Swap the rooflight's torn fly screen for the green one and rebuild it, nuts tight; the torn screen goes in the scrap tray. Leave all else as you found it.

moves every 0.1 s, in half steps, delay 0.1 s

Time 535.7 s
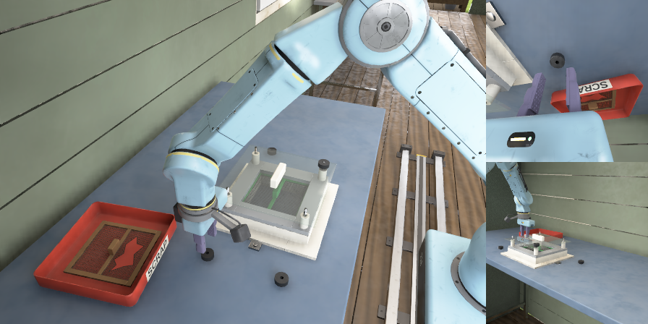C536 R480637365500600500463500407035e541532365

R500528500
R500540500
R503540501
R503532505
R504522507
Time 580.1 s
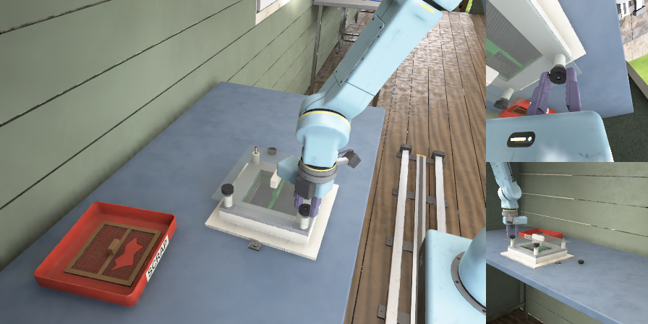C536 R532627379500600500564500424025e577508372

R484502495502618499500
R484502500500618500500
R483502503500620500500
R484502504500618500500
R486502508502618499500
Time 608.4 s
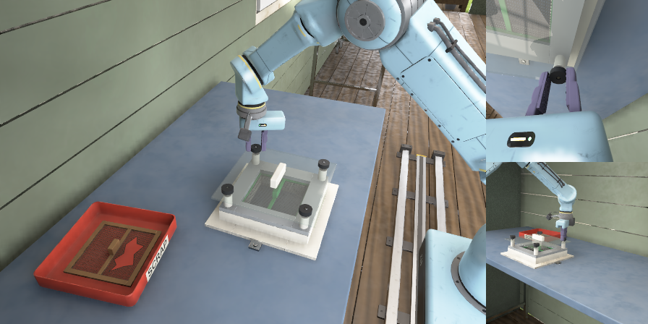C536 R504627436500600500400500505025e547532383

R505502513501618497500
R509502511501618497500
R509502508499618498500
R512502505499620498500e464530465
R513502502499616498510
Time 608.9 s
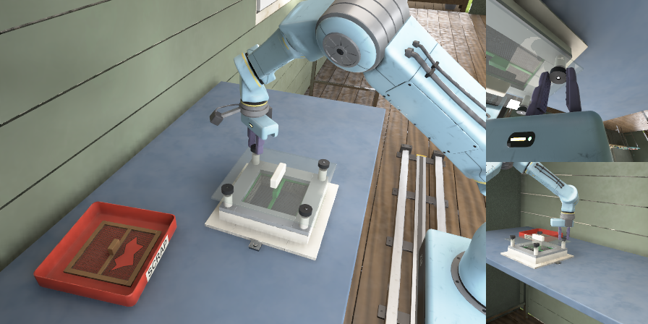C536 R506627439499600500460500592025e539537376

R509502504499578498500
R504502507
R497500506500466500500
R489500501500414500500
R486498499500388500500
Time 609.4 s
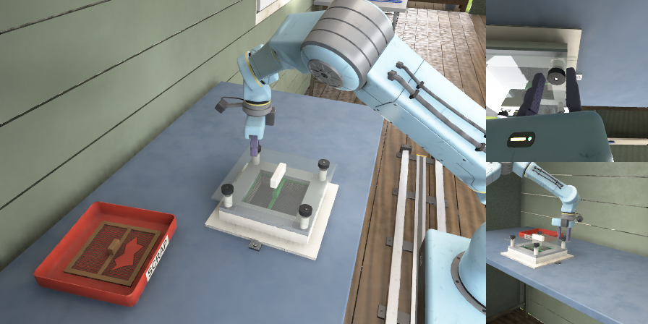C536 R507627440500600500505500600036e535541372

R484500495500382500500
R485500490500382500500
R488500486501382502500
R491498484501382502500
R496498484500384500500
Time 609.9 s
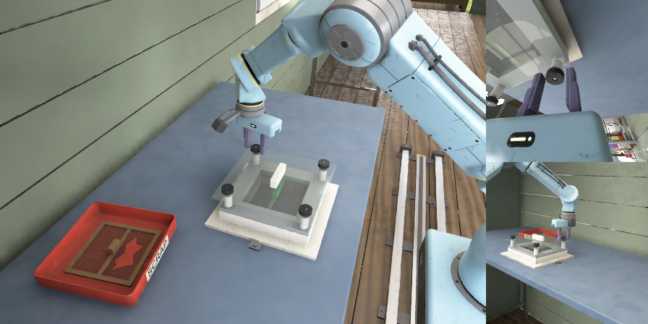C536 R503627439500600500414500550036e543535380

R500500484500382500500
R505500484500382500500
R507500484500382500500
R508500486500384500500
R514500488498384501500
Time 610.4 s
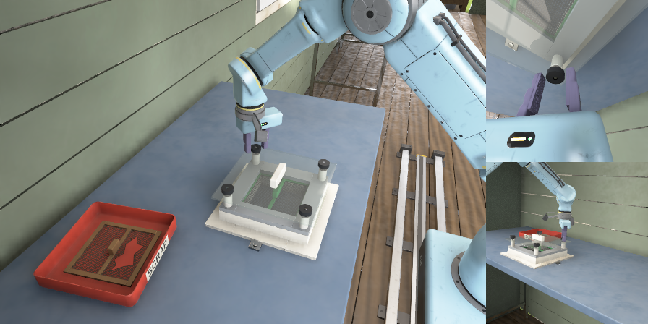C536 R503627434500600500416500445036e551530386

R516500491498382501500
R516498496500382500500
R517500497500382500500
R517500502499382503500
R517500506499382503500
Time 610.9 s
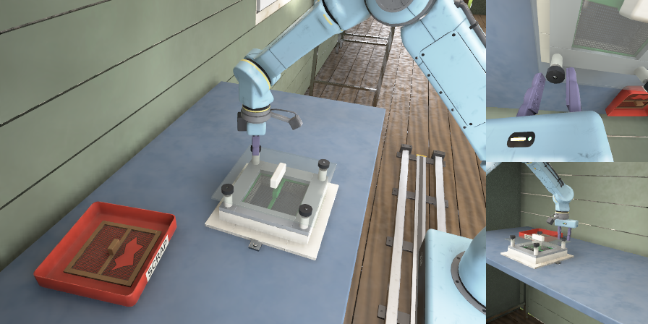C536 R507627432500600500512500401036e560527394

R515500510500386500500
R511500512500388500500
R508500514498388501500
R507500517498388501464
R500500512500418500500
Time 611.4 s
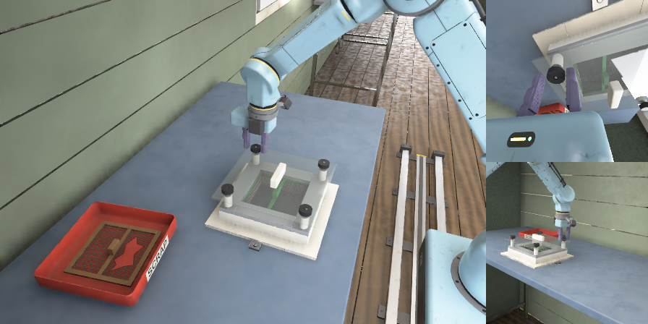C536 R511627435500600500593500464036e569527404

R494500506500462500500
R493500499
hold
hold
R499500494500548500500
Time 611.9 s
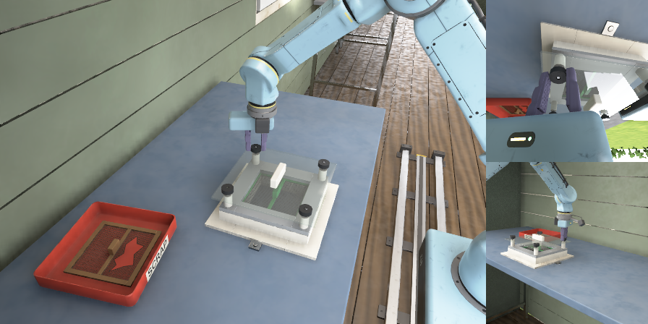C536 R510627437500600500600500501025e570529408

R497500490500594500500
R494500490500610500500
R491500489502612499500
R489500493502616499500
R487500494502618499500
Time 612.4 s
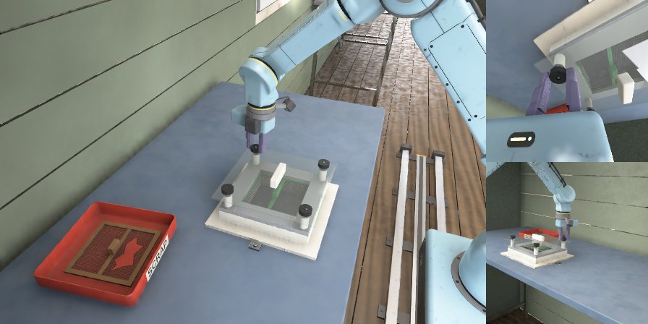C536 R509627434500600500573500431025e566527401

R486500496500618500500
R486500499500618500500
R485500502499618498500
R485502506499620498500e459512464
R486502508499620498500e460514465
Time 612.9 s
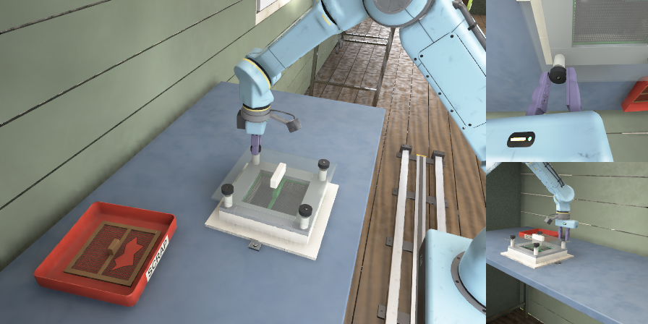C536 R506627433500600500471500404025e557527392

R490502510499618498500
R491502512502618499500
R495502515502620499500
R497502515501618497500
R501502513499618498500
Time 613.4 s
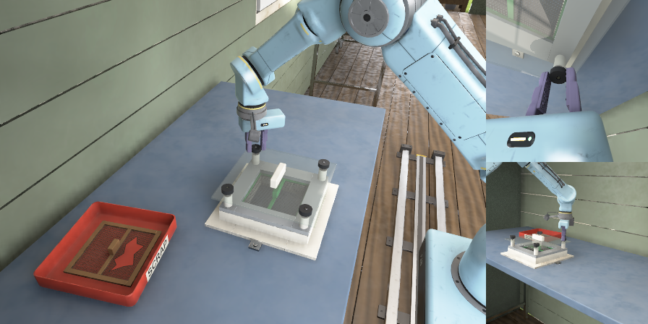C536 R504627436500600500401500484025e548531384

R503502514499618498500
R505502513501620497500
R508502509501618497500
R509502508499616498500
R510502506499600498500
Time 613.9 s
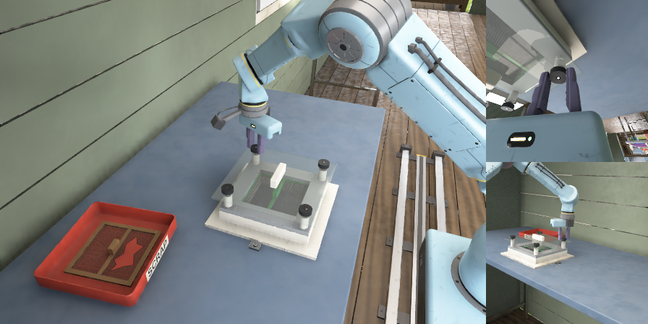C536 R505627439500600500442500581025e540536377

R506502503499578498500
R505502502499556498500
R503500501500542500500
R503500501500526500500
hold
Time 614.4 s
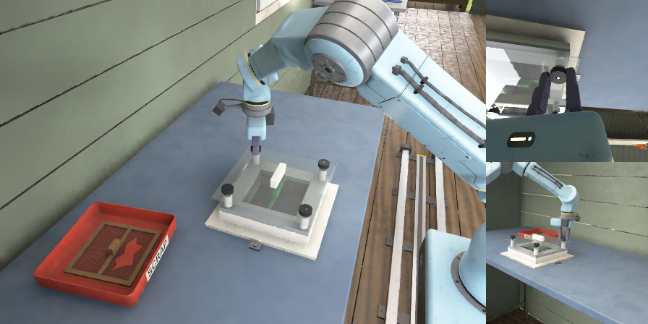C536 R507627440500600500505500600025e536541372

hold
R500500500500502500510
hold
hold
hold
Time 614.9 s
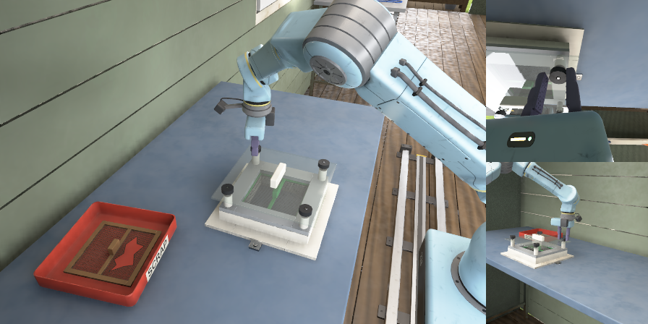C536 R507627440500600500509500600035e535541372

hold
hold
R500472504
R502440508500500500506
R508410502
R517396493500500500527
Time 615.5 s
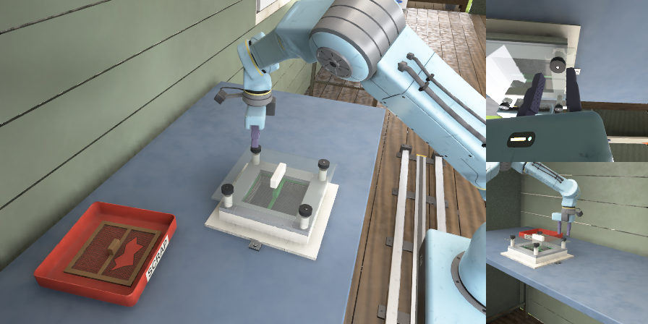C536 R508619441500600500510500600039e537538371

R536390482
R550400474500500500524
R546424476
R531452482
R516478491
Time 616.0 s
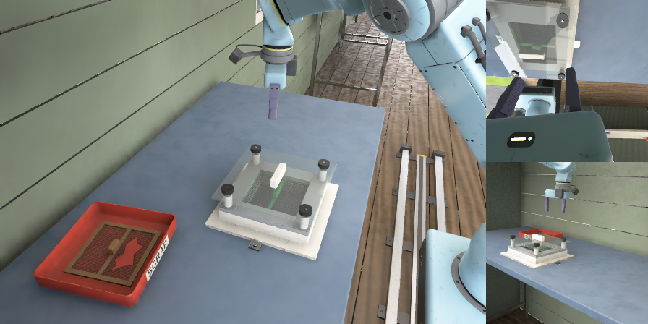C536 R517593436499600500510500600072e550522365

hold
hold
hold
hold
hold
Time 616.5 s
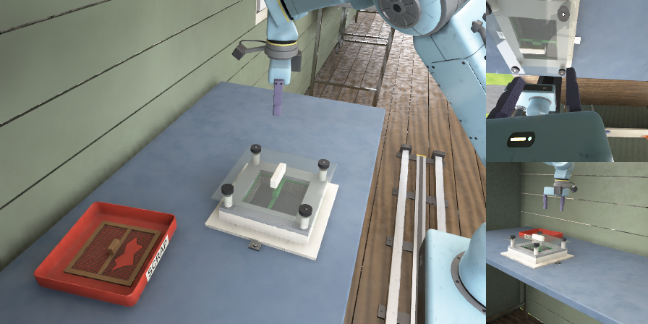C536 R519592435500600500510500600072e553520363

hold
hold
hold
hold
hold
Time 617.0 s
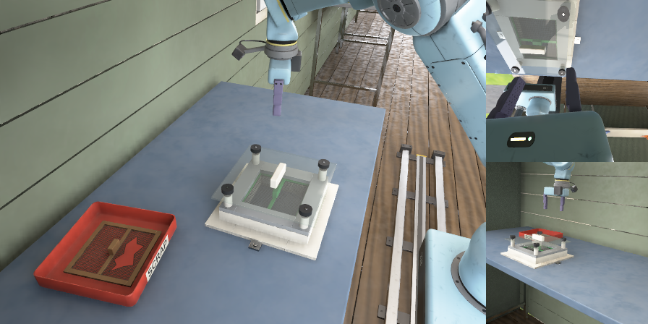C536 R519592435500600500510500600072e553520363

done
